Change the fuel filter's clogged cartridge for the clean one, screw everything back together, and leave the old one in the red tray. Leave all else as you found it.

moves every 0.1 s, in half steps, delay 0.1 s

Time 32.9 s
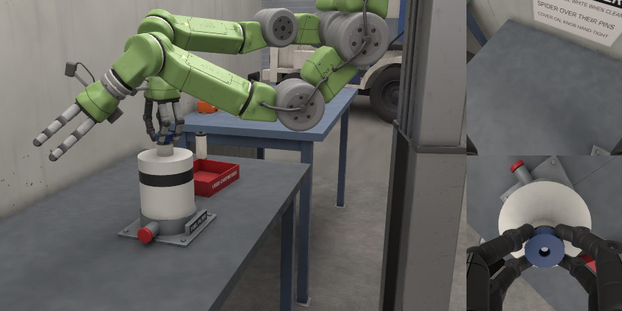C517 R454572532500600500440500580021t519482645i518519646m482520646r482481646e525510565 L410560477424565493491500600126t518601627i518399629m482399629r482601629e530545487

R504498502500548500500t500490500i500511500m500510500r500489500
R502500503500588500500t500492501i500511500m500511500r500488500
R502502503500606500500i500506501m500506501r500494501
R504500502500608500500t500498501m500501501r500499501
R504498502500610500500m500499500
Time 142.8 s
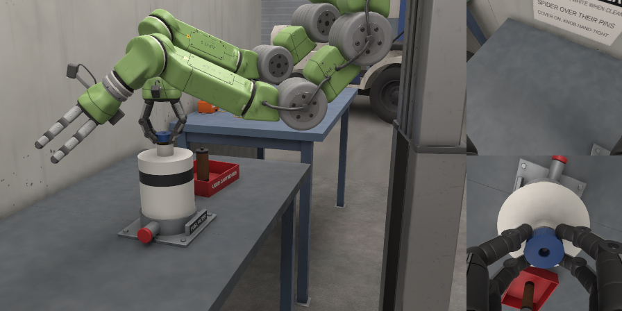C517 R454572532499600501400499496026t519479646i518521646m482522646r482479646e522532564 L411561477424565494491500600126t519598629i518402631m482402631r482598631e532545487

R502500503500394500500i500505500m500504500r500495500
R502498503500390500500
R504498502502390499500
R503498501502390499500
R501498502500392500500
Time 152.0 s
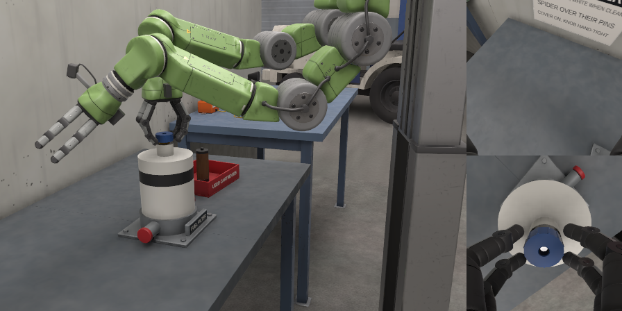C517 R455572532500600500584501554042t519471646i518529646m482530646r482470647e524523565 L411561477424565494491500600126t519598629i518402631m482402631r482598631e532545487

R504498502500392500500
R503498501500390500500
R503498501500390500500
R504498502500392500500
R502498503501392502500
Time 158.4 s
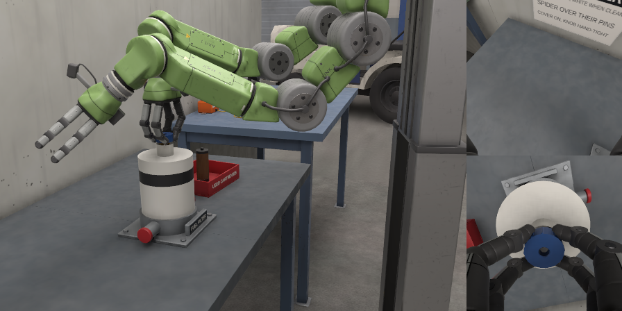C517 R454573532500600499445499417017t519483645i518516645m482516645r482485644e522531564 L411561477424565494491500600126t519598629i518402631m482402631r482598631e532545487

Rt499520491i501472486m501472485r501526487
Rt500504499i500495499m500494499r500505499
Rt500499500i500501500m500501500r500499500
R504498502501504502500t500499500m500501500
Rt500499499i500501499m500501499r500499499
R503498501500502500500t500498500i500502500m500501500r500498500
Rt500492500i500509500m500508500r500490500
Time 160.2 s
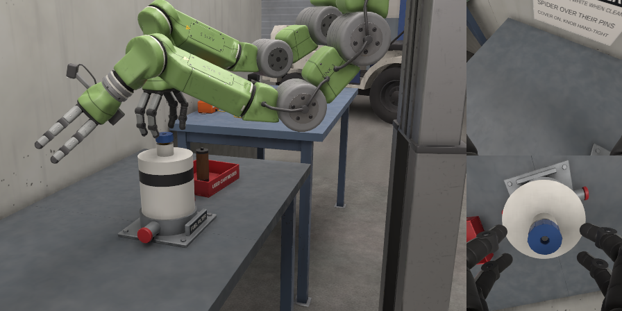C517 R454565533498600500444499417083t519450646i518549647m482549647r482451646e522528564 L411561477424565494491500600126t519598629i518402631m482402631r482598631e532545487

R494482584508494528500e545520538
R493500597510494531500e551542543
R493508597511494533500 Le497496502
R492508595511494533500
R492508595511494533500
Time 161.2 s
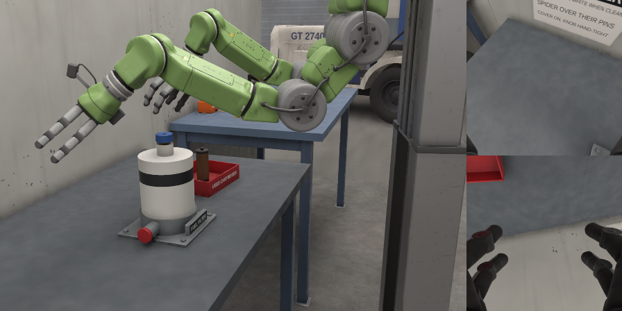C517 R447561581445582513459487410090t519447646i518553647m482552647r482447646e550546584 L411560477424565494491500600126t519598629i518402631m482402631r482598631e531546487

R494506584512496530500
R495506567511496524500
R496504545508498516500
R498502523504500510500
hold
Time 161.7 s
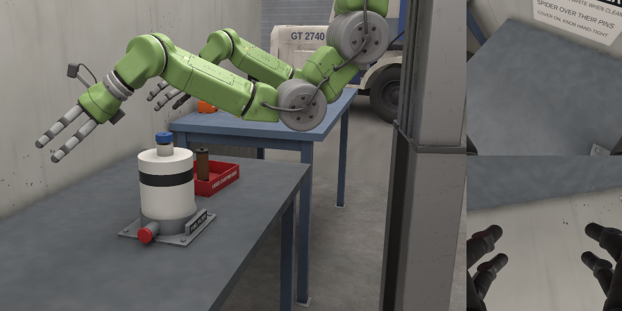C517 R445563601426565517466486407090t519447646i518553647m482552647r482447646e562551588 L411560477424565494491500600126t519598629i518402631m482402631r482598631e531545487

hold
hold
hold
hold
hold
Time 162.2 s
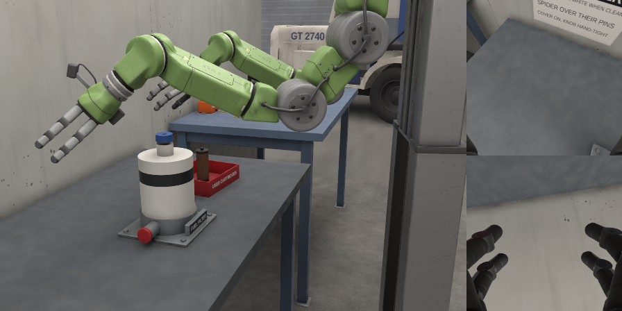C517 R444563602425564518466486407090t519447646i518553647m482552647r482447646e563551588 L411560477424565494491500600126t519598629i518402631m482402631r482598631e531546487

hold
hold
hold
hold
hold
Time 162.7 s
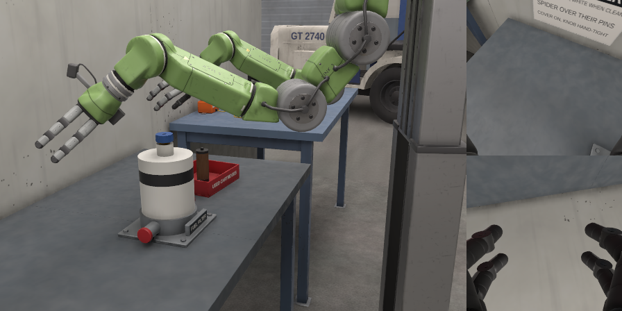C517 R444563602425564518466486407090t519447646i518553647m482552647r482447646e563551588 L411560477424565494491500600126t519598629i518402631m482402631r482598631e531546487

done
